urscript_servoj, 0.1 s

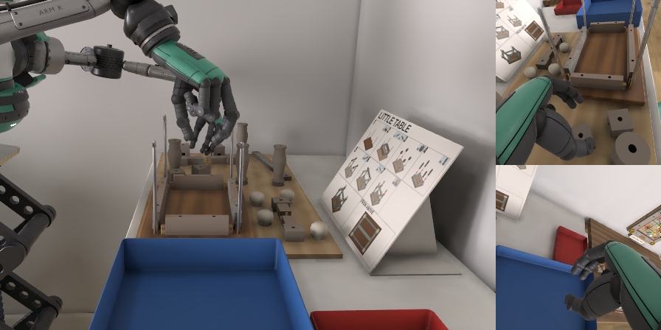R joints 112 78 -86 99 72 -78 40, 544 -434 306, 2 0 -100, 94 -33 2, 31, tips 15 24 124, 24 70 125, 6 70 126, -10 40 66, -21 39 59. L joints 88 52 -90 67 132 -72 -45, 539 233 119, -38 -24 -90, -52 85 -1, 55, tips 15 -12 124, 24 -82 125, 7 -82 126, -10 -40 66, -22 -39 60. Torso joints 235. Base. Camera 537 -1140 459, 10 96 -27, 99 -9 4
servoj([1.9544, 1.3622, -1.4942, 1.7197, 1.2486, -1.3547, 0.6925]) # right
rq_move(173) # right
set_thumb([0.015, 0.024, 0.124]) # right
set_index([0.024, 0.070, 0.125]) # right
set_middle([0.006, 0.070, 0.126]) # right
set_ring([-0.010, 0.040, 0.066]) # right
set_little([-0.021, 0.039, 0.059]) # right
servoj([1.5406, 0.9079, -1.5669, 1.1755, 2.3113, -1.2563, -0.7902]) # left
rq_move(108) # left
set_thumb([0.015, -0.012, 0.124]) # left
set_index([0.024, -0.082, 0.125]) # left
set_middle([0.007, -0.082, 0.126]) # left
set_ring([-0.010, -0.040, 0.066]) # left
set_little([-0.022, -0.039, 0.060]) # left
set_torso([0.235])
set_base([0.000, 0.000, 0.0000])

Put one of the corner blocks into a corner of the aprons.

servoj([1.9566, 1.3646, -1.4923, 1.7222, 1.2501, -1.3573, 0.6916]) # right
set_middle([0.006, 0.070, 0.125]) # right
servoj([1.4992, 0.8606, -1.5748, 1.0667, 2.3332, -1.2871, -0.8943]) # left
rq_move(107) # left
set_thumb([0.015, -0.011, 0.124]) # left
set_index([0.023, -0.082, 0.125]) # left
set_little([-0.021, -0.039, 0.060]) # left
set_base([0.000, 0.000, -0.0001])
